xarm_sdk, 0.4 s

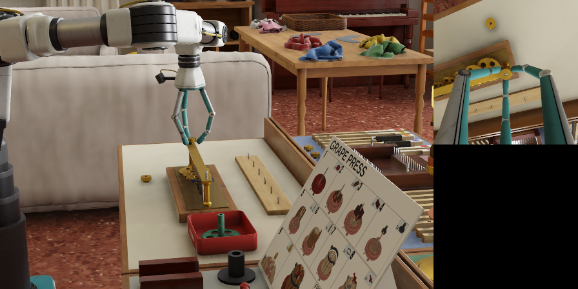R 542 -92 113, 0 0 -100, 83 56 0, 28, tips 0 -19 200, 18 10 200, -18 11 200. Camera 84 -1965 616, 26 93 -26, 96 -28 -2
arm.set_servo_cartesian([541.6, -91.6, 112.6, 180.0, -0.1, 124.3])
arm.set_gripper_position(136)
arm.move_thumb(0.0, -19.3, 199.9)
arm.move_index(18.3, 10.4, 199.9)
arm.move_middle(-18.1, 10.5, 199.5)

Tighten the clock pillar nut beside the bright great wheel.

arm.set_servo_cartesian([542.4, -91.5, 112.4, 180.0, -0.2, 119.4])
arm.set_gripper_position(42)
arm.move_thumb(0.0, -13.8, 199.4)
arm.move_index(12.4, 6.8, 199.0)
arm.move_middle(-12.7, 6.6, 199.5)
